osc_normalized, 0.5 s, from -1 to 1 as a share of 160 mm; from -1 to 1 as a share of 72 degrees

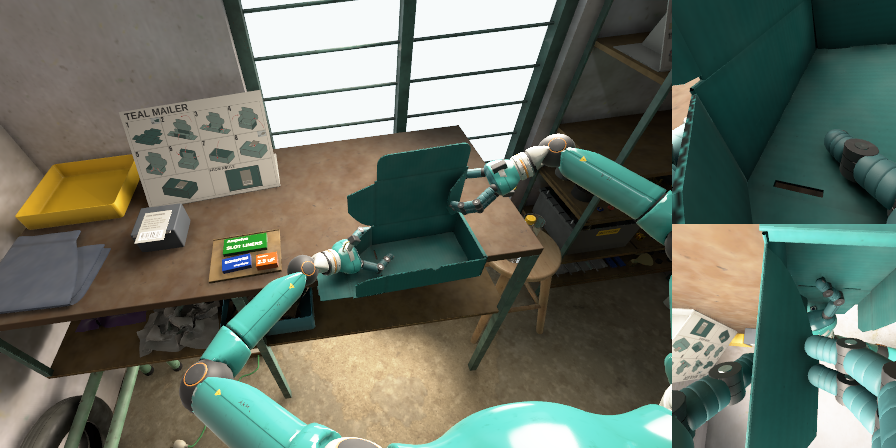R 635 -88 967, 5 87 -48, -99 -2 -13, 29, tips 0 -23 143, 12 22 145, -12 24 146. L 618 92 842, 41 -87 -28, -91 -34 -25, 54, tips 0 37 145, 12 -35 147, -12 -34 146. Base. Camera 31 228 1562, 69 -3 -72, -11 -99 -7

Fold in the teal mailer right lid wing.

[0.039, 0.050, 0.002, 0.000, 0.000, 0.000, 0.85, 0.000, 0.042, -0.007, 0.000, -0.046, -0.002, 0.000, -0.048, -0.008, 0.000, 0.000, 0.000, 0.000, 0.000, 0.000, 0.08, 0.000, 0.000, 0.000, 0.000, 0.000, 0.000, 0.000, 0.000, 0.000, 0.000, 0.000, 0.000]
